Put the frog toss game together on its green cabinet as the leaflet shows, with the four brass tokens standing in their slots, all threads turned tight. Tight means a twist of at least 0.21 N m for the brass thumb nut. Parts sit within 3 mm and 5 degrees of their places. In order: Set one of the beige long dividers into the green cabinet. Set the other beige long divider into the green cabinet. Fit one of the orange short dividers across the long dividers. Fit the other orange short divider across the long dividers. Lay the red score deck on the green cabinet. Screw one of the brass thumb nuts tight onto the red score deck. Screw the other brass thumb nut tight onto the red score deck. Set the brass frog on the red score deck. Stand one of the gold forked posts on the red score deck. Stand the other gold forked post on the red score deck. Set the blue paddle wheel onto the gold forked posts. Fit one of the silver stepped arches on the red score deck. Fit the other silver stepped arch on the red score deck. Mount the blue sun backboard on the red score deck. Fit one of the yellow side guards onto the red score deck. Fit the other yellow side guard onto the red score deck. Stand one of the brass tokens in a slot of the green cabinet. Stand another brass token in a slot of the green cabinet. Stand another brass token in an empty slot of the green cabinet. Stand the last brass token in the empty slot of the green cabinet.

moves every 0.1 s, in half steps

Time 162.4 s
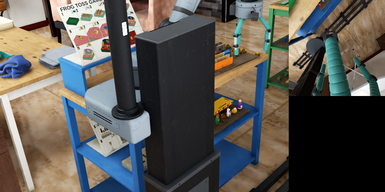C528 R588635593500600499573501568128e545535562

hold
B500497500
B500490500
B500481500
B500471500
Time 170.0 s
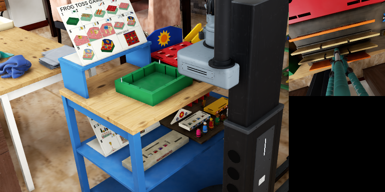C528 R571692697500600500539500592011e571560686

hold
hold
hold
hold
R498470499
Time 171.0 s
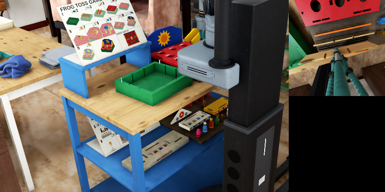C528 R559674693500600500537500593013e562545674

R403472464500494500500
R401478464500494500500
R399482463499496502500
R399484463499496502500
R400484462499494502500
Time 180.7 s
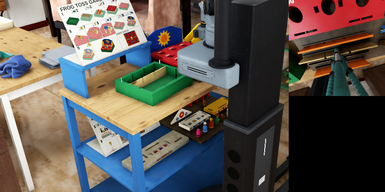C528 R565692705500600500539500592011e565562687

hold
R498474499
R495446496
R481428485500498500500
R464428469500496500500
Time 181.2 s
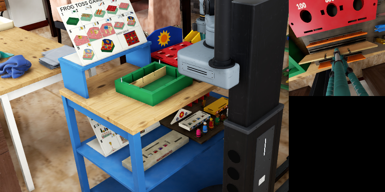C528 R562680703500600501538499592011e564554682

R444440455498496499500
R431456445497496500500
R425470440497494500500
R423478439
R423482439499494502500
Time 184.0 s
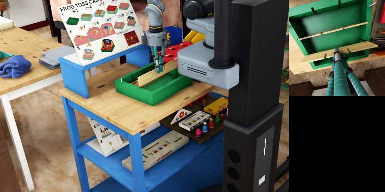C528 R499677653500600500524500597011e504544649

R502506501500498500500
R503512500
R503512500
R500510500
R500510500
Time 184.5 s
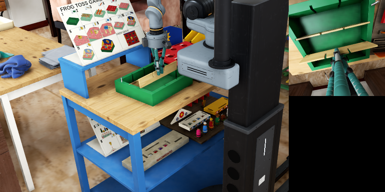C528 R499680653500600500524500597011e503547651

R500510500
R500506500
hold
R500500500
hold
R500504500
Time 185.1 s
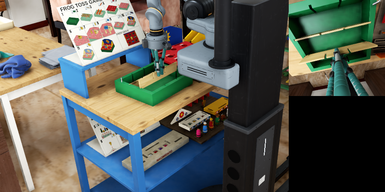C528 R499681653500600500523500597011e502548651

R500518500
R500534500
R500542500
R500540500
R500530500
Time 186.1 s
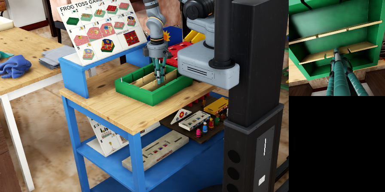C528 R499691653500600500524500597011e495559656

hold
hold
hold
hold
hold
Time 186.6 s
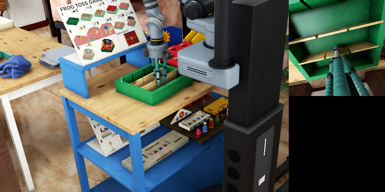C528 R499692653501600499523500597028e495559657

R500484500
R500456500
R511432509500494500500
R529424528500484500500
R550436550500476500500e604444504
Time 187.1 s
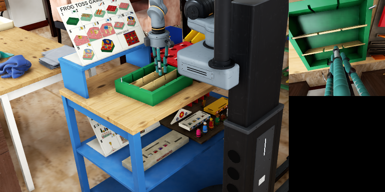C528 R503678657500600500516500599028e505547653

R566458568498472499500e611470522
R574478577498470499500e608490535
R576488581500470500500
R577494579500470500508
R575494580500470500500
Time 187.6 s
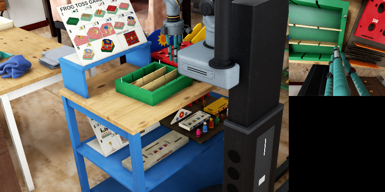C528 R522673677500600499488501599029e532543661

R576494581501468498500
R576492581503468500500
R577492579503468500500
R575494580501470498500
R575496580501470498500
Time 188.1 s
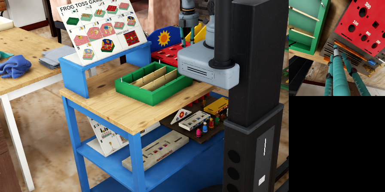C528 R543671699500600499460501592036e551545671

R575500580500470500500
R571512572500472500500
R560532563503476500500
R539548544503482500500
R518552522503488500500
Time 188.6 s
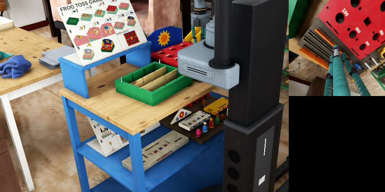C528 R558679714500600498441501581036e564555681

R502540507
R500518500
hold
hold
hold
hold
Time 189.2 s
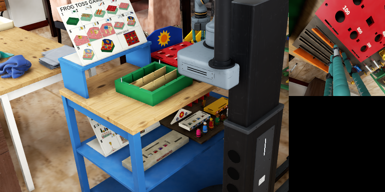C528 R558682715500600500440500580036e564559683

R498510499501498498500
R498522499
R498538499
R500548503
R502538501
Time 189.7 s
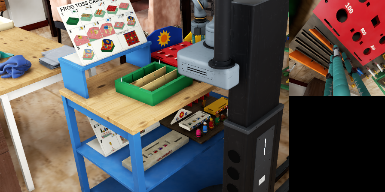C528 R558690715500600500440500580036e563564686

R500518500
R500504500
hold
hold
R500500500500500500464
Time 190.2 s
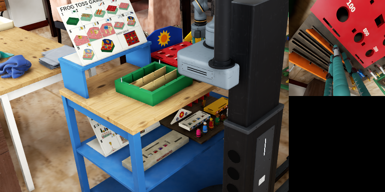C528 R558692715500600500440500580036e563566687

hold
hold
hold
hold
hold
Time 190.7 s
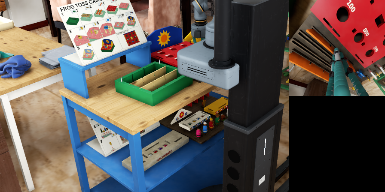C528 R558692715500600500440500580012e563566687

hold
hold
hold
hold
hold
hold
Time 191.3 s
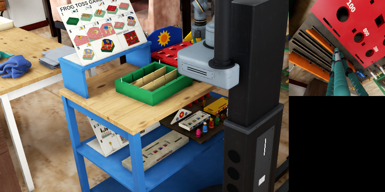C528 R558692715500600500440500580011e563566687

R498474499500506500500
R494448495500512500500
R478438483500522500500
R461442466498532499500
R448456459498534499500
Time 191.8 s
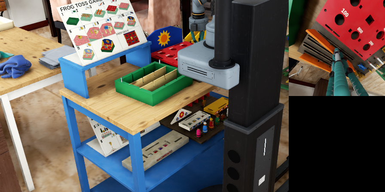C528 R554680711501600501453500588011e560556681

R444470458497534500500
R444480455499536502500
R444484455499536502500
R445486456499536502500
R445486456497536500500
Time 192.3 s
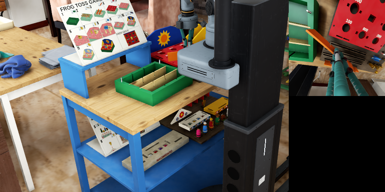C528 R539674699500600500485500599011e548548673

R447488458498536499500
R447488458500534500500
R448488456499534502500
R448486456499536502500
R447486458499536502500
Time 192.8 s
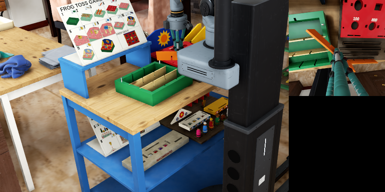C528 R525671688501600500518500598011e537543666

R444488458500536500500
R444488455498536499500
R444488455499536502500
R443492452499536502500
R443500452499534502500
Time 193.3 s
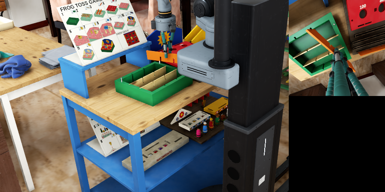C528 R509668676500600500550500587011e525540657

R445518456500534500500
R452536464500532500500
R472544478499522502500
R491542493499512502500
R500524500499506502500
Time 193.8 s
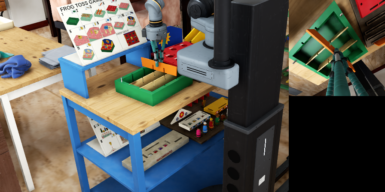C528 R500676668501600499568500573011e512546657

hold
R500500500
hold
hold
hold
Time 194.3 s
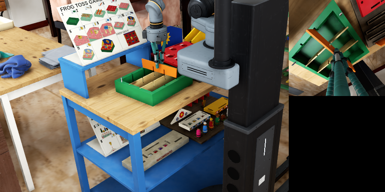C528 R500677668500600499569500572011e512547657

R502504501
R500510503
R500512503
R502512501
R501512498
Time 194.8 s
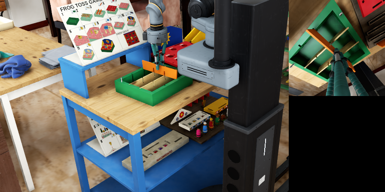C528 R500680669500600499569500572011e511548659

R500510500e500510503
Re506504499
hold
R500500500
hold
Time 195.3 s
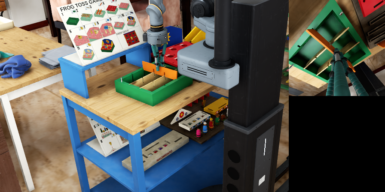C528 R500681669500600499569500572011e511550659

R500504500
R500518500
R500532500
R500542500
R500540500
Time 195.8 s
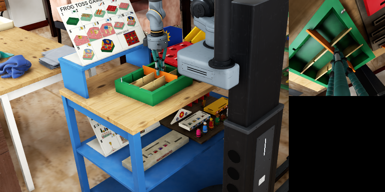C528 R500689669501600499569500572011e508555662

R500530500500500500500
R500520500
R500510500
hold
hold
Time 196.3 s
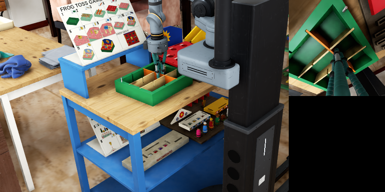C528 R500692669501600499569500572011e507559663

R500506500500500500517
hold
hold
hold
hold
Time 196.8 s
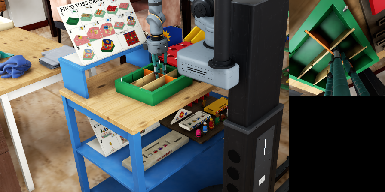C528 R500692669501600499569500572028e506560664

hold
R500494500
R500472500
R504446501
R523428506500496500500
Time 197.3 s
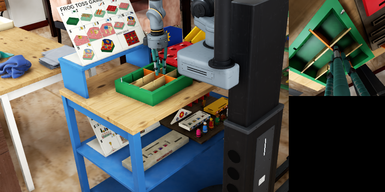C528 R500684669500600499569500573028e509554662

R547426512500492500500
R573446520500490500500
R593468525498488499500
R600484528498488499500
R600490528500488500508
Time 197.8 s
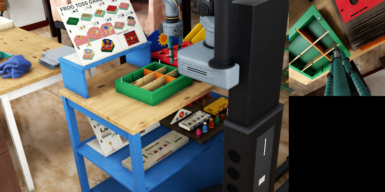C528 R519674674500600499562501579028e530543662

R601494527501488498500
R603494528501488498500
R603494528498486499500
R601492527498486499500
R601492527501488498500
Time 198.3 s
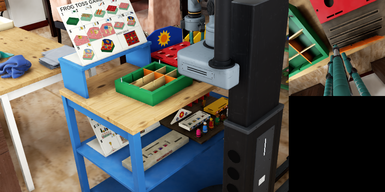C528 R549671682500600499551501586036e553541666

R600494528501488498500
R600498528501488498500
R598506527501488498500
R585524522501490498500
R565542518500492500500
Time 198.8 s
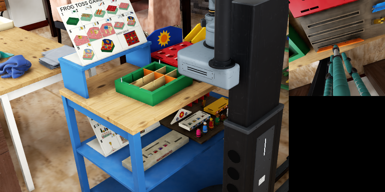C528 R574674688500600500541501591036e574543669

R537548511500494500500
R513544506501496498500
R500528500
hold
hold
